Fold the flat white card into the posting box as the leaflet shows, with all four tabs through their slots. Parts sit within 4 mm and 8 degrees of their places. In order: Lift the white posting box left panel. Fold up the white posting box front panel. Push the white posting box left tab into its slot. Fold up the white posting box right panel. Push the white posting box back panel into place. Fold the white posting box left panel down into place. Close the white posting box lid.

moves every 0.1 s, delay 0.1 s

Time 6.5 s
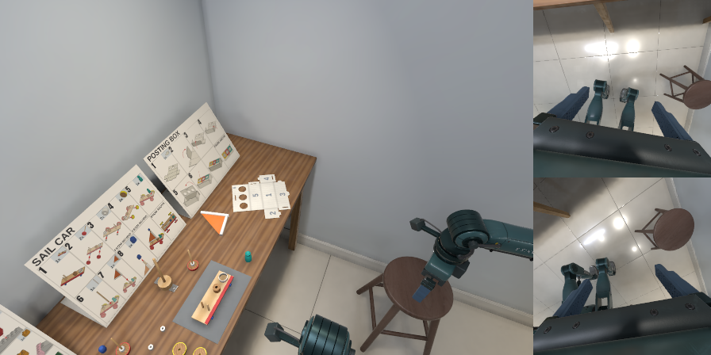C544 R602679341500600499566501575110e675638327 L525676288499600500566501575110e498635219

hold
B503500498
B509499493
B519498487
B529496480
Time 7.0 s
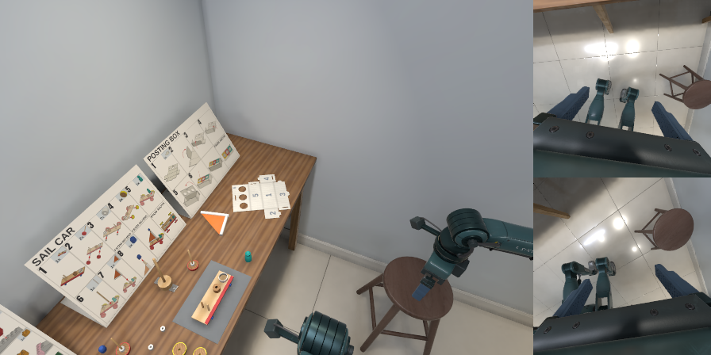C544 R602679344500600500568500574110e674638328 L523676293499600500568500573110e495635224

B538495473
B546494466
B553493461
B560492457
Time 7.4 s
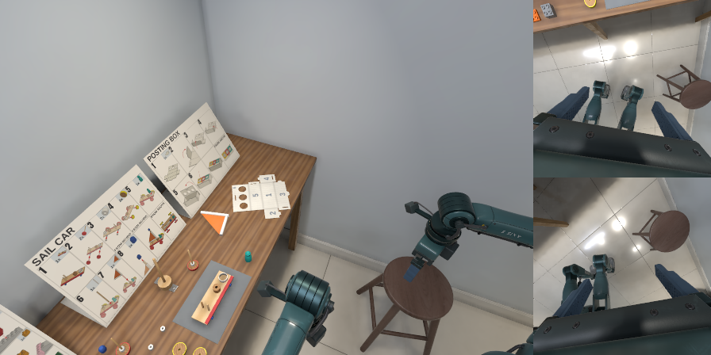C544 R601679357500600500574500568110e672638335 L518676313499600500574500567110e484635247

B565491454
B568490451
B570489449
B572489448
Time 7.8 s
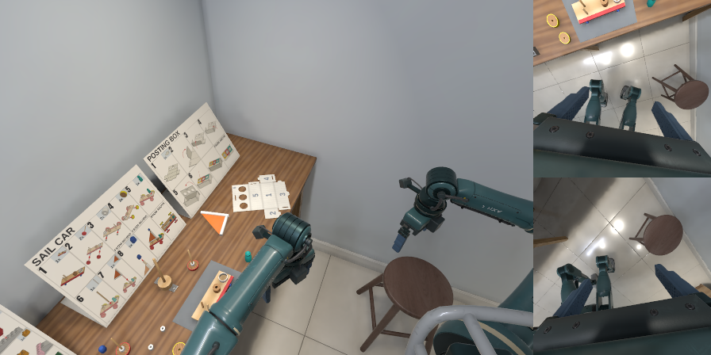C544 R602679378500600500582501557110e669638347 L514676346499600500583500556110e471635286

B572489448
B570490449
B567490451
B563491454
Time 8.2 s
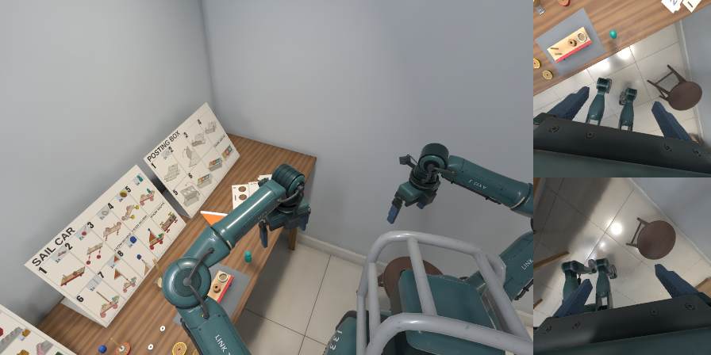C544 R608679402500600499590501543110e669638359 L515676385499600500591501542110e464635328

B557492458
B550493463
B543494469
B535496475
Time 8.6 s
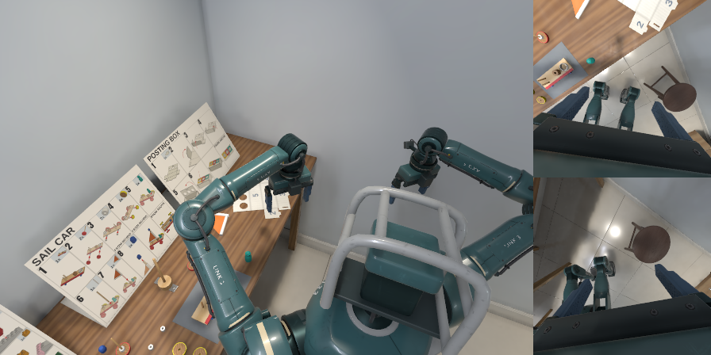C544 R613679415500600499594501534110e669638367 L519676406499600500594501533110e463635359

B526497481
B517499488
hold
hold
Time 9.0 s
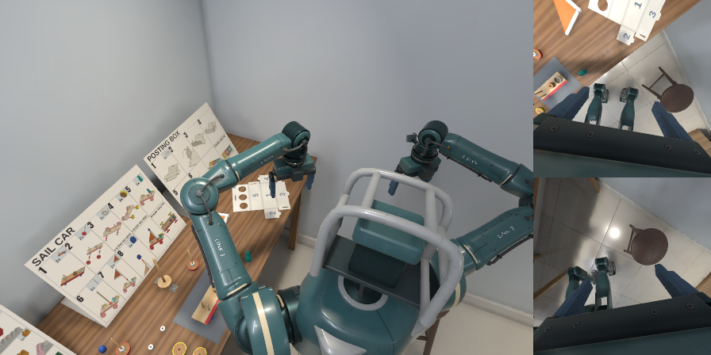C544 R615680421500600499595501530110e670638371 L521676415499600500595501530110e463635371

hold
hold
hold
hold
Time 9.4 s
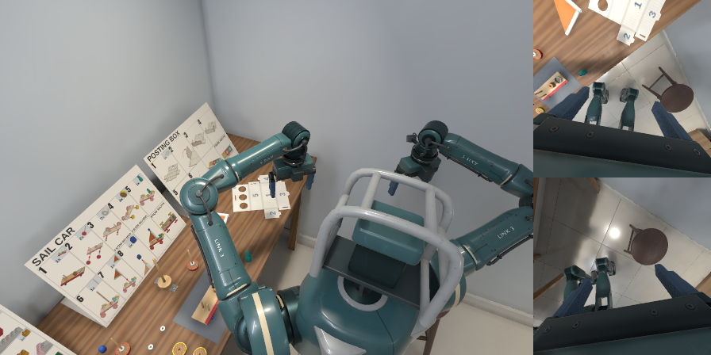C544 R615679420500600500595500530110e670638371 L521676415499600500595501530110e463635370

hold
R493503499497505506500 L499504502500493500476
R484507498493511512500 L498509505500486500500
R475511498489517518500 L497515508500477500500
R469512499487521522500 L496518510500470500500
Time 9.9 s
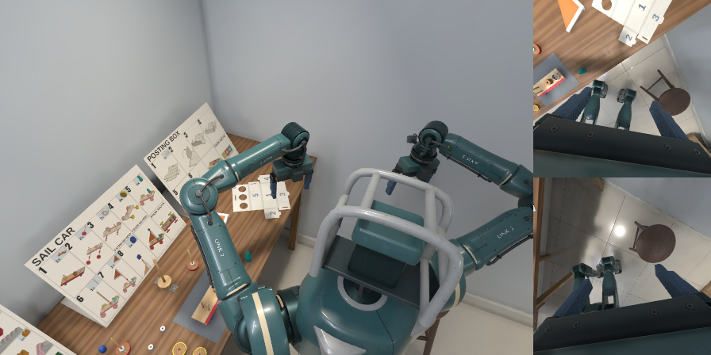C544 R609682419485598492597517516110e670641372 L520679417499600500588500547088e462635371

R467511501485524525500 L495520512500466500500
R468509504484526525500 L495520512500465500500e502501502
R471507508484527524500 L495521512500465500500
R473507511484527523500 L495521512500465500500
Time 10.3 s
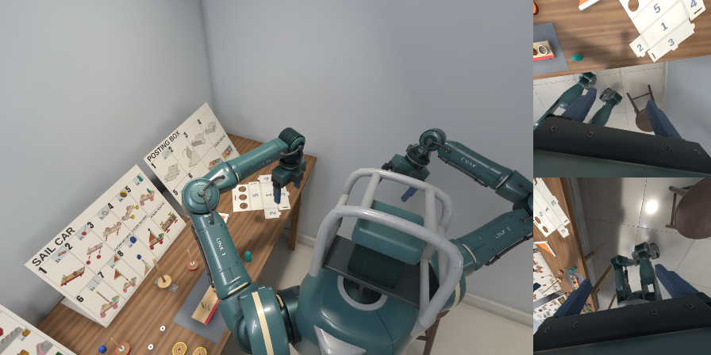C544 R597685420452586483587544480110e674651374 L519687421499600500560501580086e463636372

R475507515483526523500 L495521512500466500500
R477509518483526523500 L495521512500465500500
R479511521483526523500 L495520511500465500500
R479512522483526523500 L495520511501465500500e504502503
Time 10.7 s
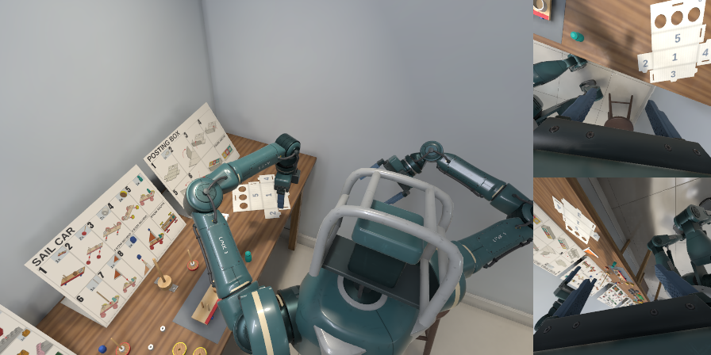C544 R587688427422562489555558439110e677665374 L516695426500600499514501599086e464639373

R478513525483526523500 L495521512501466500500e505502503
R477512525484525523500 L495520512500466500500e505503504
R478509523486523521500e499522499 L495518510500470500500e503502502
R480506521488520519500 L496516508500473500500e504504504
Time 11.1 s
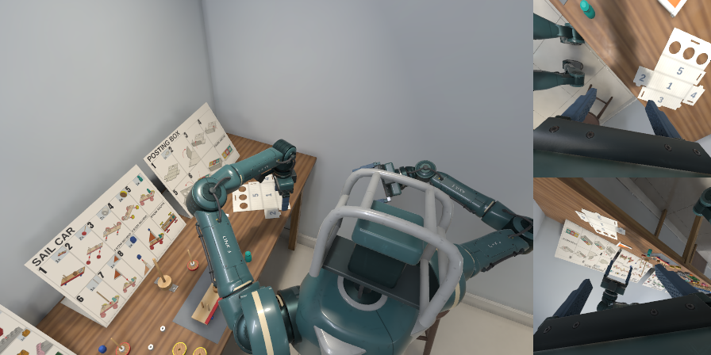C544 R578693436406533508509549413110e677677374 L514704431500600499466500594086e466640375

R478502520489517519500 L497515508500475500500
R475499523486519521500 L496517510500471500500
R472494525482520524500 L495519511501468500500
R473489526480521525500 L495521512500466500500
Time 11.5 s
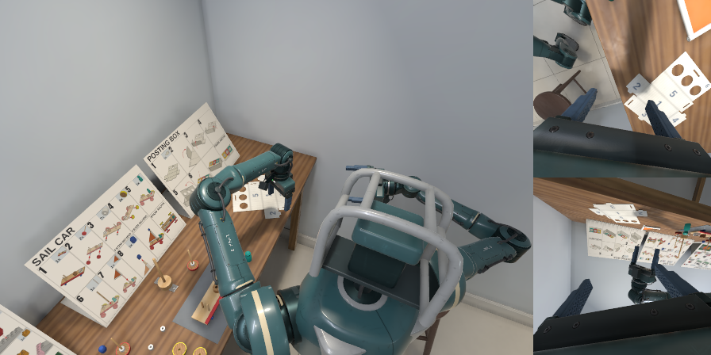C544 R567693447406506533469522408110e673693377 L512712435500600500428500569086e468643377

R475486525478520524500 L495521512500466500500
R478485524477518522500 L495520511500466500500
R482486522476516521500e486490528 L496519510501468500500
R484490521474515519500 L495518511501468500500
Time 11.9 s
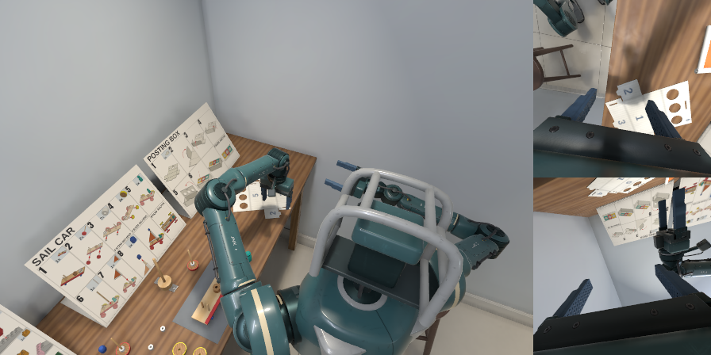C544 R557687456418493556446478419110e667694387 L510720440500600500404500527086e470646380

R485496518473514517500 L495518511500469500500
R487498512477511513500 L497515508500476500500
R490500507482508509500 L498510505500484500500
R495500504490504505500 L499504503500492500500
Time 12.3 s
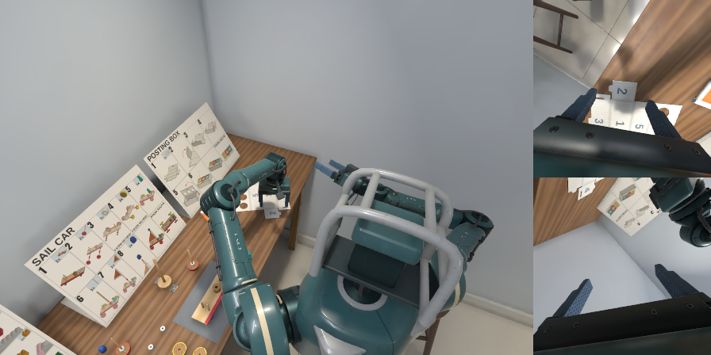C544 R552687462428499569443445439110e661693396 L509726443500600500400500494086e472650382

L499502501500497500500
L500500500
hold
R500499500
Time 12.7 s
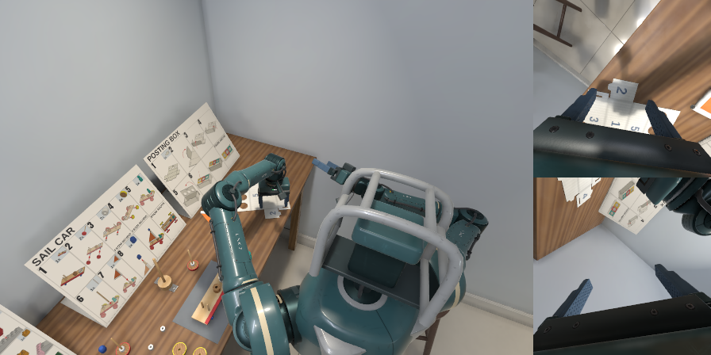C544 R551687462430501571443440444110e660693397 L509727444500600500401500489086e473650382

hold
L500506501
L500518502500499500500e505507504
L500528502500498500500
L500531502
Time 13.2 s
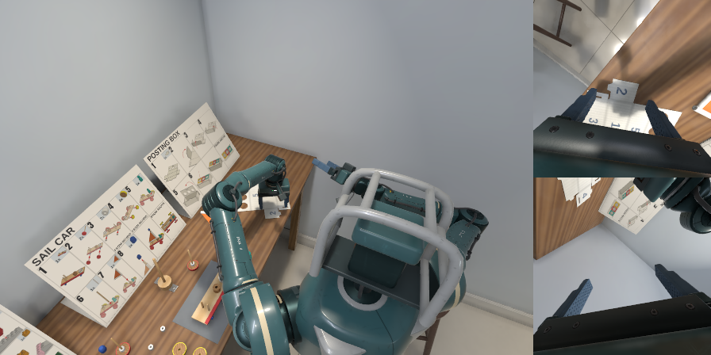C544 R551687462429501571443440444110e660693397 L509731444500600500401500489086e474653383

L500527501500499500500e499519504
L500519500e497517503
L500511500e497512502
L500505500
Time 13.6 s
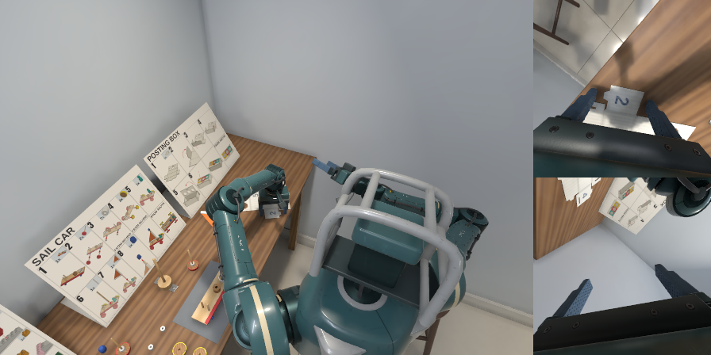C544 R551687462429501571443440444110e660693397 L509741445500600500401500487086e474659385

hold
L500503500500500500500
hold
L500503500500500500466
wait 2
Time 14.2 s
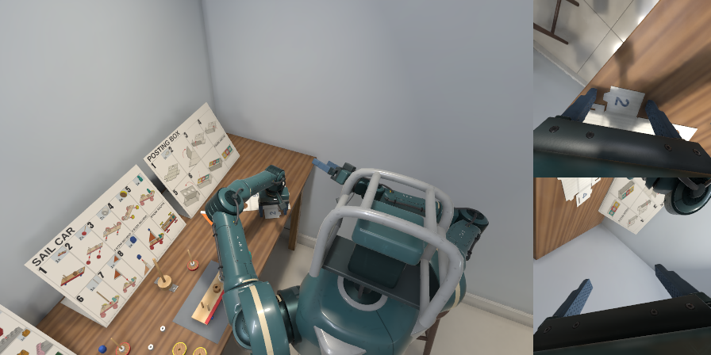C544 R551687462429501571443440444110e660693397 L509741445500600500401500487080e474659385

hold
hold
hold
L499498499
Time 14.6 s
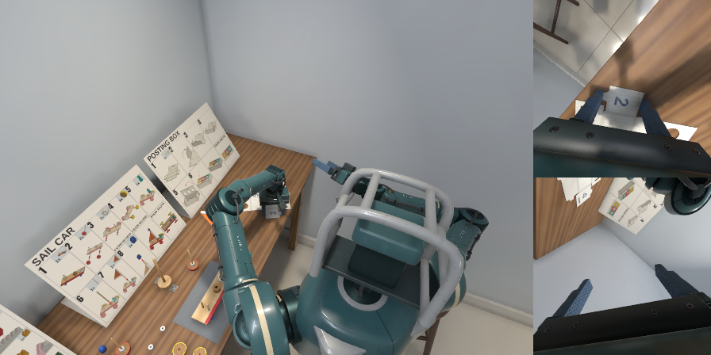C544 R551687462429501571443440444110e660693397 L509741445500600500401500487064e473659385

L499486499
L500474500501503499500
L499469501503508498500
R496499499497501500500 L492472502505512497500
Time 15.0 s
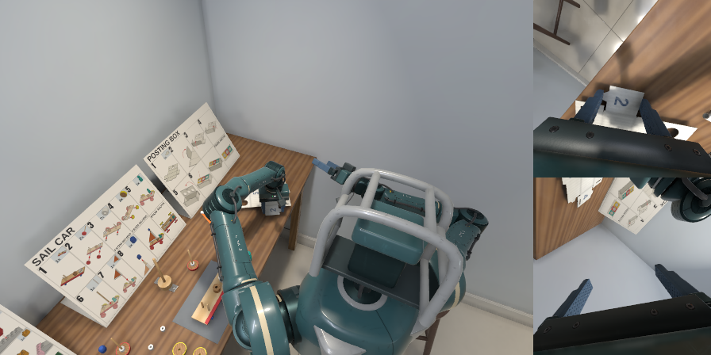C544 R551687462429501571443440444110e660693397 L509733445501600502400501492064e471654383

R488498497492503501500 L479475506505513496500
R480497494488504501500 L473481507505513496500
R476497493485504501500 L477487506506515496500
R475497492483505501500 L484492504506517496500
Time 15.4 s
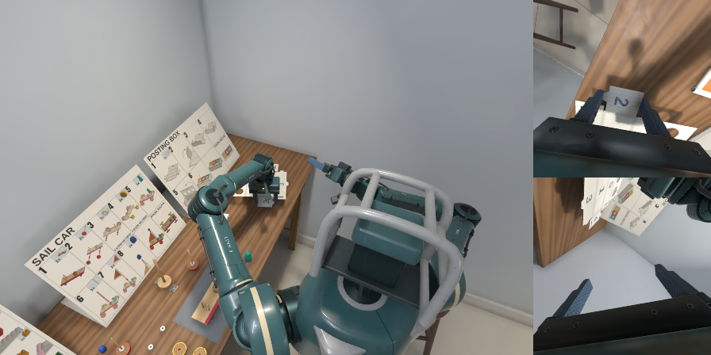C544 R544686460433511573441432456110e654691403 L500724447508599509401507513064e461652378

R474496492483505501500 L486494504507517495500
R473497492483505501500 L485495504507517495500
R473497492483506501500 L484494504507518495500
R474496492483506502500 L483493505506518495500
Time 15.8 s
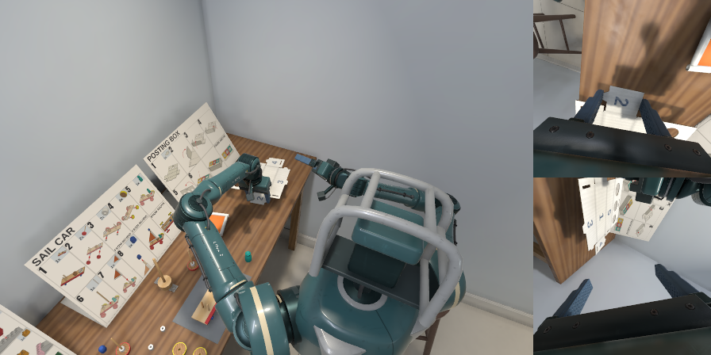C544 R532684456439531573439422482110e640689413 L493721449519597516410511541064e453654373

R474496492483505502500 L482493505507517495500
R474496492482505501500 L481493505507517495500
R474495492483505501500 L480493505507518495500
R474496492483505502500 L479494505507518495500
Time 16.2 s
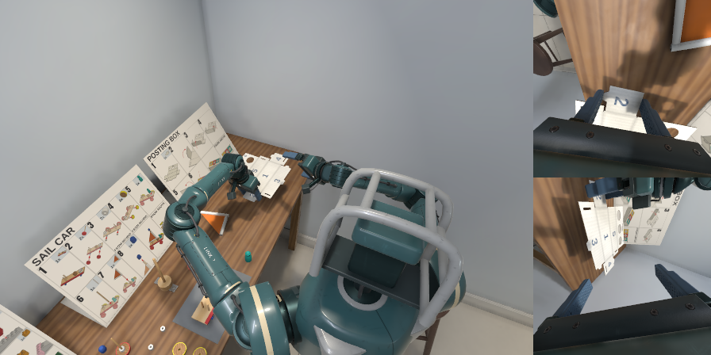C544 R523683453443546568440420503110e624686420 L486719450529594519422512561064e446659369

R474497492483505502500 L478493506507517495500
R475496492484505501500 L477492506507517496500
R479496493487504501500 L477492506507518496500
R485498495490503501500 L478493506506517496500
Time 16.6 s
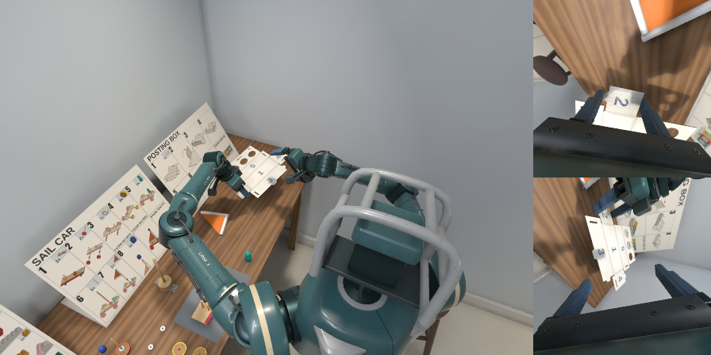C544 R513681450446559560442422525110e609682423 L477715453540590519440509580064e443664368

L482494505505514496500
L487495504504510497500
L494498501502505499500
hold
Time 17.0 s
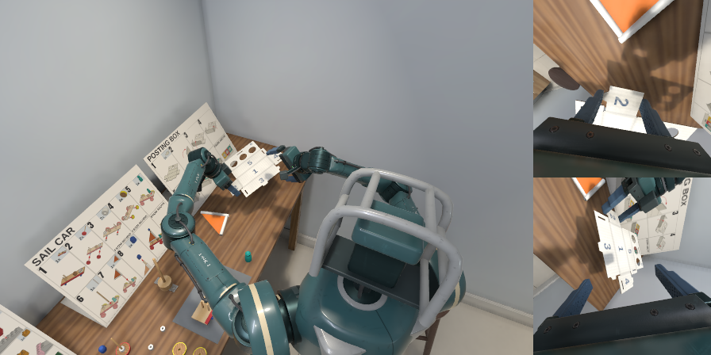C544 R511681449447562558443423529110e607681423 L471713454547587518454507588064e444666369

L500500500
hold
hold
R499509503503499501460
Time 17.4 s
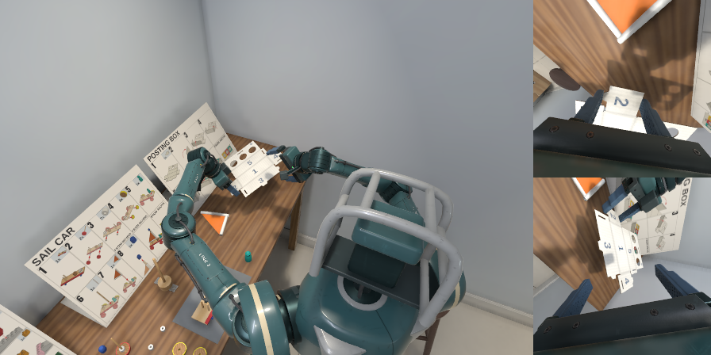C544 R511681449447561558443423529110e607681423 L471713454547587518454507588064e444666369

R498519505506497504460
R496529508510494506460
R493531510512492508460
R491528511514492509460
